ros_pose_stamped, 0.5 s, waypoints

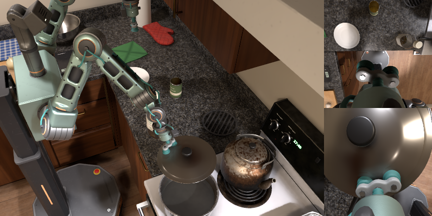R 461 -433 185, 19 -32 -93, -86 -51 0, 0. L 488 30 477, 4 -7 -100, -25 -97 5, 40. Camera 142 -1113 1192, 27 64 -72, 92 -38 0
right_pose: {position: {x: 0.4611, y: -0.4332, z: 0.1849}, orientation: {x: 0.853, y: -0.486, z: 0.167, w: 0.095}}
right_gripper: {position: 0.0000}
left_pose: {position: {x: 0.4878, y: 0.0297, z: 0.4767}, orientation: {x: 0.991, y: -0.124, z: 0.025, w: 0.031}}
left_gripper: {position: 0.0400}

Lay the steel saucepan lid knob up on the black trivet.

right_pose: {position: {x: 0.5435, y: -0.3090, z: 0.1877}, orientation: {x: 0.957, y: -0.224, z: 0.177, w: 0.049}}
left_pose: {position: {x: 0.4885, y: 0.0294, z: 0.4764}, orientation: {x: 0.992, y: -0.124, z: 0.025, w: 0.031}}
